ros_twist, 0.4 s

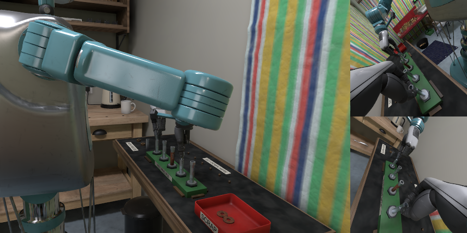R 432 -66 120, 0 -1 -100, 62 79 -1, 4, tips 15 33 124, 16 59 126, 7 44 64. L 433 160 118, 0 0 -100, -4 100 0, 3, tips 16 -34 124, 16 -61 125, 6 -44 65. Base. Camera 37 -815 422, 43 88 -21, 90 -43 4

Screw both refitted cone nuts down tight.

right_twist: {linear: {x: 0.001, y: -0.001, z: 0.000}, angular: {x: 0.02, y: 0.00, z: -1.88}}
right_gripper: {position: 0.000}
right_thumb: {thumb_x: 0.004, thumb_y: -0.001, thumb_z: -0.001}
right_index: {index_x: 0.000, index_y: 0.000, index_z: 0.000}
right_middle: {middle_x: 0.000, middle_y: 0.003, middle_z: -0.004}
left_twist: {linear: {x: -0.002, y: -0.001, z: -0.002}, angular: {x: 0.00, y: 0.01, z: -1.88}}
left_gripper: {position: 0.000}
left_thumb: {thumb_x: 0.000, thumb_y: 0.000, thumb_z: 0.000}
left_index: {index_x: 0.000, index_y: 0.000, index_z: 0.000}
left_middle: {middle_x: 0.000, middle_y: -0.003, middle_z: -0.001}
cmd_vel: {linear: {x: 0.000, y: 0.000}, angular: {z: 0.000}}
